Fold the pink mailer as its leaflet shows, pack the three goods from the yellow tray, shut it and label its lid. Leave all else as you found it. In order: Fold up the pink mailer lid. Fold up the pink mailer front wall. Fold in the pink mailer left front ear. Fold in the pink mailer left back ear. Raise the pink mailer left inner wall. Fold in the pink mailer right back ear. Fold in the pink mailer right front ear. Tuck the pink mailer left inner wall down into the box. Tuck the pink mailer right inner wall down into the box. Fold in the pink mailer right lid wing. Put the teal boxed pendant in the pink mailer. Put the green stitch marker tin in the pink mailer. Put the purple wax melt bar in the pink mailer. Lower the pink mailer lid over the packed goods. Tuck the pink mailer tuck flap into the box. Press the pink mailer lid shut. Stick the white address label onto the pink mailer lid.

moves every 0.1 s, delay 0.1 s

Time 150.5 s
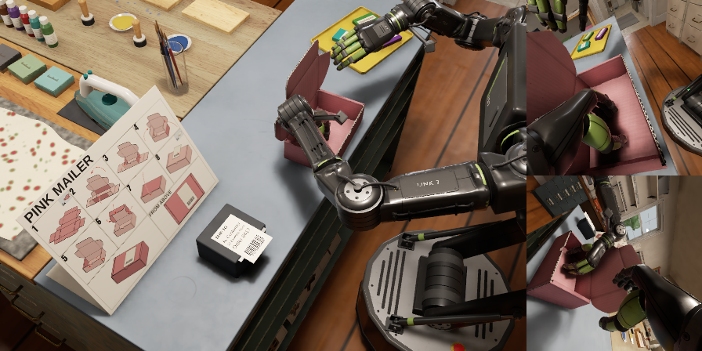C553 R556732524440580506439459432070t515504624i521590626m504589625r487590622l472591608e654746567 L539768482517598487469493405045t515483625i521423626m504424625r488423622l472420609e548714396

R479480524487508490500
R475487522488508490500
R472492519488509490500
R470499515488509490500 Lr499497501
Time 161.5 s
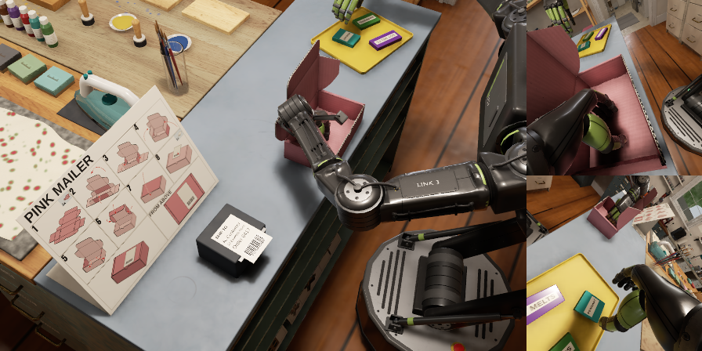C553 R568743593488599507445500416070t515504624i521589626m504589625r487590622l472591609e650711583 L539768482517598487469493405045t515483625i521423626m504423625r488422621l472420609e547715396

hold
Lr499497502
hold
R500499499 Lm499479503
hold
R499500499
R499500499 Lm499479503r499497501
hold
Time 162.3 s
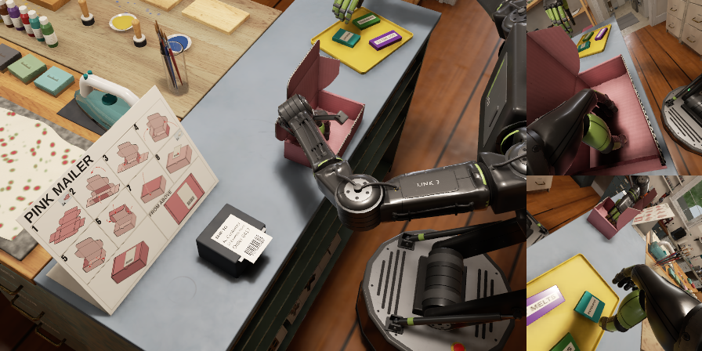C553 R568743593488599507445500416070t515504624i521589626m504589625r487590622l472591609e650711583 L539768482516598487469493405045t515483625i521423626m504423625r488423622l472420609e548714396

hold
R499502500 L503515495497501504500
R499505500 L503515494499501510500
R499507500 L503515492500501513500
R499507500 L502512492500502512500
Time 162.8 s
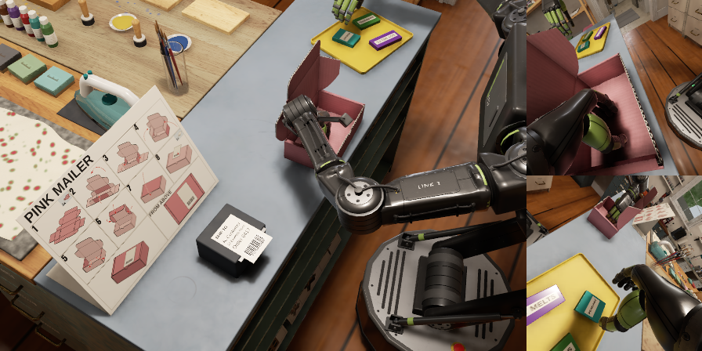C553 R568745593488599507445500416070t515504624i521589626m504589625r487590622l472591609e650711583 L540769482506599491469493405046t515483625i521423626m504421625r487420623l472420609e548714391

R499507500 L505498492498501507500m499483504r501502499e499490492
R499506500500501500500l500501500 L508481492497500502500e498482493
R500506499 L511468494
R501505499 L512459494m500510500
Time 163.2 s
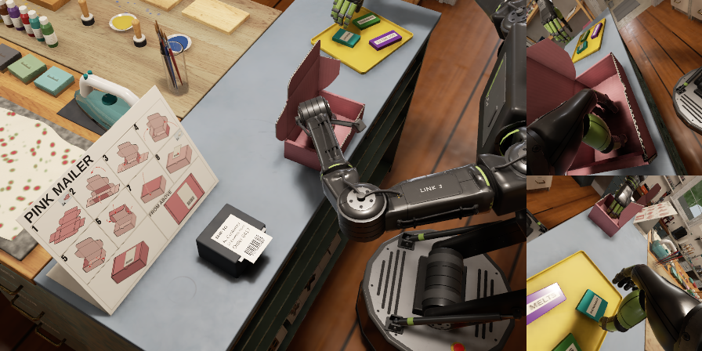C553 R567748594488599507445500417070t515504624i521589626m504589625r487590622l472591609e650712583 L541766479497600491469491405054t515483625i521423626m503405629r487422622l472420609e548710387

R502505498 L513459493m501515498r500501500
R501505498 L510462491500499499500t500502500i500498500m501494497r500492500l500492500
R500505499501501500500 L502476485503494497500t500496499i500501499m501488497r500497500l500497500
R500506499 L493489478506487495500t500503500i500497500m500506498
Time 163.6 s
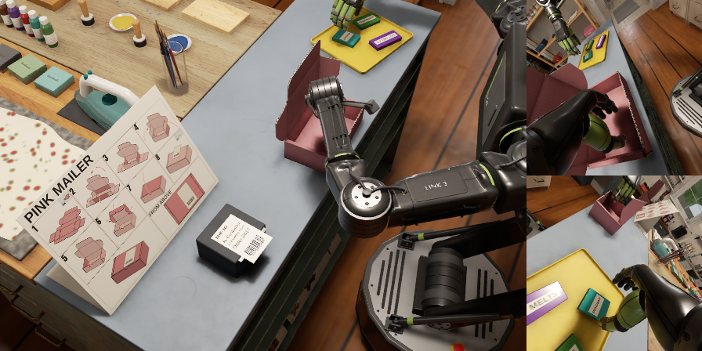C553 R567751594488599508444500417070t515504624i521589626m504589625r487590622l472591608e651713582 L546747476497600491470491405053t515484625i521422626m504409627r488418622l472415609e548702381

R500506499 L490495473507484494500e512503462
R500506499m500499500r500499500 L490496473508484494500e514503463
R501506499 L491496474508484494500e515505467
R501505500 L491496474507484494500t500501500e517505467
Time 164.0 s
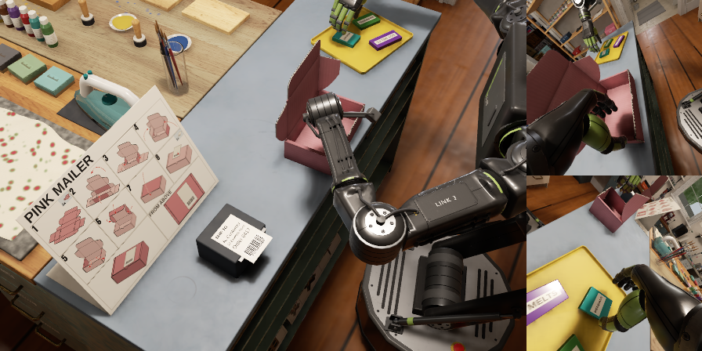C553 R567754594488599508444500417070t515504624i521589626m504589625r487590622l472591608e651714582 L541745466507600503493503400051t515486625i521420626m504419626r488419622l473417609e554703365

R501503500 L491495474507484494500e518503469
L490495474508484494500e520502469
L491496473508484494500
L491496473507484494500
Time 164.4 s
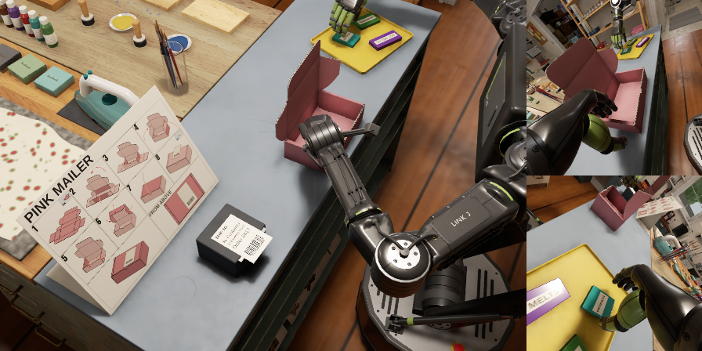C553 R567756594488599508444500417070t515504624i521589626m504589625r487589622l472591608e651714582 L538744457513598515515513402052t515486625i521420626m504419626r488419622l473417609e560704354

L491496474507484494500
L491496474508484494500
L491496473508484494500
L491496473507484494500
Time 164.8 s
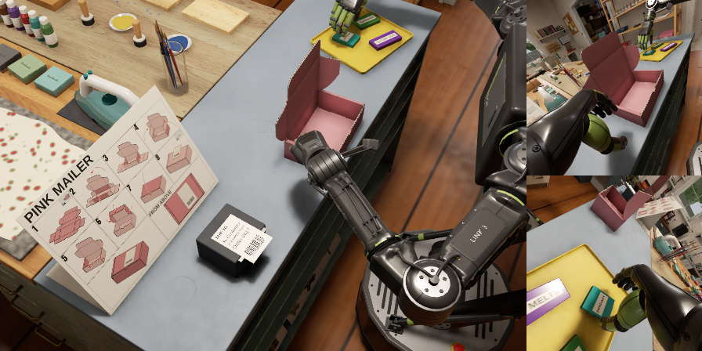C553 R567756594488599508444500417070t515504624i521589626m504589625r487589622l472591608e651714582 L533742445517593532543522413052t515486624i521420626m504419626r488419622l473417609e573704340

L491496474507484494500
L492496476507485494500
L496498485504491497500
L499499495
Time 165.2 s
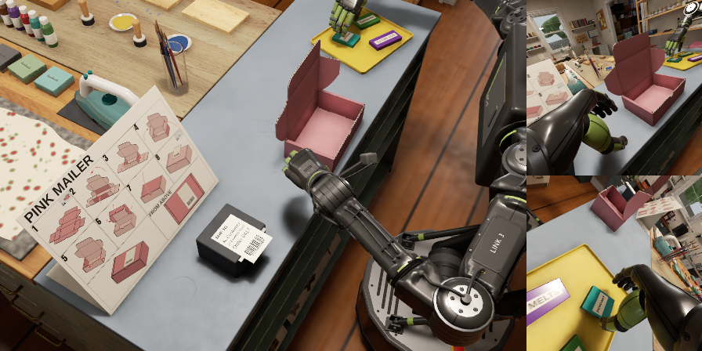C553 R567756594488599508444500417070t515504624i521589626m504589625r487589622l472591608e651714582 L529740436516588544562526426052t515486624i521420626m504419626r488419622l473417609e580703334

L500499499500500500500
hold
hold
R501498499
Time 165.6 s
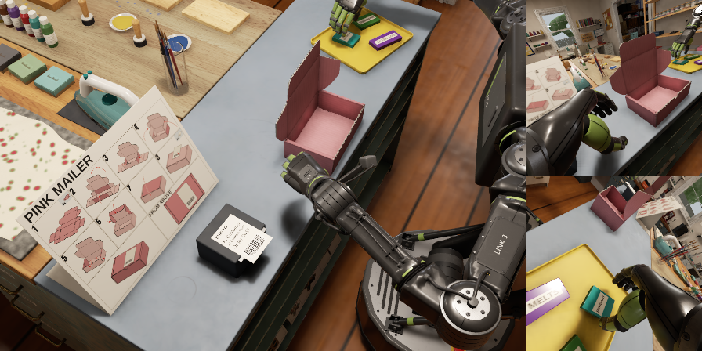C553 R567756594488599508444500417070t515504624i521589626m504589625r487589622l472591608e651714582 L528740434516588546564526428052t515486624i521420626m504419626r488419622l472417609e582703333

hold
R501498499
R502497499 L501500500
hold
hold
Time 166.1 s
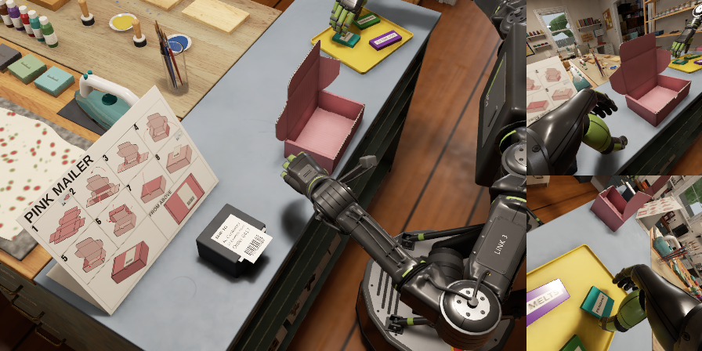C553 R567755594488599508444500417070t515504624i521589626m504589625r487589622l472591608e651714582 L529740434516588545564526428052t515486624i521420626m504419626r488419622l472417609e582703333

hold
R501509500 L501499499
R501519500
R501523500
R501521499
